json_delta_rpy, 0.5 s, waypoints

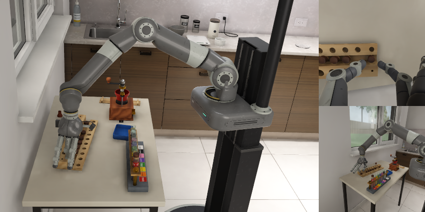R 702 -55 75, 1 5 -100, 41 91 5, 31, tips 0 -28 176, 30 125 156, 0 26 178, -30 124 157. Base. Camera 887 1380 1059, -33 -83 -45, -94 33 9

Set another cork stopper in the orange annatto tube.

{"arm": {"position": {"x": 1.2, "y": -0.5, "z": -21.8}, "rotation": {"roll": -0.4, "pitch": -0.7, "yaw": 0.4}, "thumb": {"thumb_x": 0.0, "thumb_y": 0.5, "thumb_z": -0.1}, "index": {"index_x": 0.0, "index_y": 0.4, "index_z": -0.4}, "middle": {"middle_x": 0.0, "middle_y": -0.7, "middle_z": 0.0}, "ring": {"ring_x": 0.0, "ring_y": -0.5, "ring_z": 0.6}}, "base": {"forward": 0.2, "left": 0.0, "turn_left": 0.0}}
